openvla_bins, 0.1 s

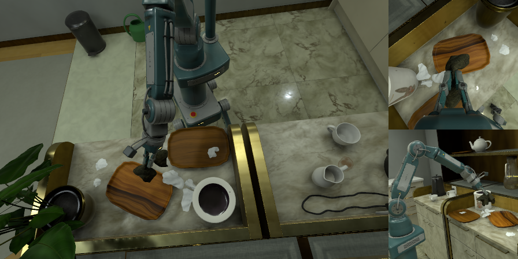R -151 108 637, -29 80 53, -83 -48 28, 6. Base. Camera 802, -8 -41 -91

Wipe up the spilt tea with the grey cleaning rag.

128 128 128 129 127 126 27 128 128 128
